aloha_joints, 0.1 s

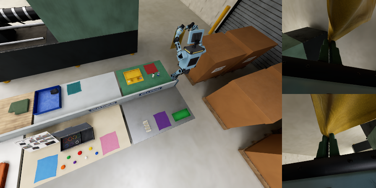R joints 121 23 -70 66 -110 94 -131, 633 -184 569, 62 0 -79, 14 98 11, 4. L joints 127 8 -80 56 -104 90 -58, 632 66 567, 61 -1 -79, -76 26 -59, 5. Torso joints 502. Base. Camera -1147 1727 1829, 39 -21 -90, -37 -93 6
[2.222, 0.142, -1.401, 0.973, -1.810, 1.565, -1.018, 0.04, 2.120, 0.407, -1.220, 1.155, -1.920, 1.648, -2.278, 0.04, 0.502, 0.000, 0.000, 0.000]

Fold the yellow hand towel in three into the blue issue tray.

[2.222, 0.146, -1.400, 0.979, -1.810, 1.566, -1.015, 0.06, 2.121, 0.407, -1.220, 1.158, -1.919, 1.649, -2.277, 0.06, 0.502, 0.050, 0.001, 0.001]
